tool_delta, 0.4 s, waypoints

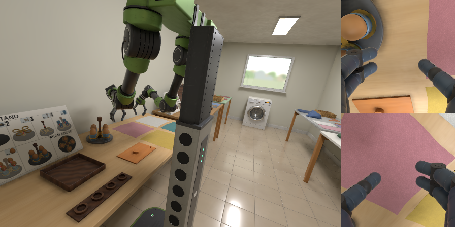R -243 424 1453, -1 100 0, 98 1 21, 46, tips 0 -32 145, 12 31 147, -12 32 146. L -374 424 1225, -4 100 -9, 66 9 74, 55, tips 0 37 145, 12 -36 146, -12 -36 147. Base. Camera 1381, 3 26 97, 99 -11 0

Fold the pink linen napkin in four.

R515515499500500494492t500504500i500496500m500496500 L493509500494500465494t500496500i500503500m500503500 B500500500
